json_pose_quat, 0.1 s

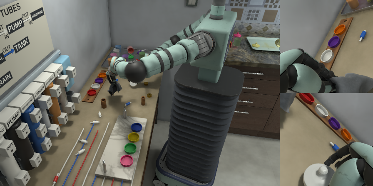R 439 68 905, 1 1 -100, 100 7 1, 32, tips 13 9 104, 13 70 105, 5 38 52. L 489 244 986, -4 -10 -99, -95 30 1, 0, tips 14 -33 105, 22 -40 105, 5 -39 105. Base. Camera -149 1184 1727, 35 -73 -59, -90 -44 0
{"right": {"position": [0.439, 0.068, 0.905], "rotation": [0.000, 0.683, 0.731, 0.005], "gripper": 0.032, "thumb": [0.013, 0.009, 0.104], "index": [0.013, 0.070, 0.105], "middle": [0.005, 0.038, 0.052]}, "left": {"position": [0.489, 0.244, 0.986], "rotation": [0.043, 0.589, -0.806, 0.028], "gripper": 0.000, "thumb": [0.014, -0.033, 0.105], "index": [0.022, -0.040, 0.105], "middle": [0.005, -0.039, 0.105]}, "base": [0.000, 0.000, 0.000]}

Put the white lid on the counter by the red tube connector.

{"right": {"position": [0.435, 0.018, 0.906], "rotation": [-0.001, 0.692, 0.722, 0.000], "gripper": 0.017, "thumb": [0.014, 0.025, 0.102], "index": [0.014, 0.055, 0.103]}, "left": {"thumb": [0.016, -0.065, 0.088], "index": [0.015, -0.026, 0.098], "middle": [0.003, -0.025, 0.096]}}
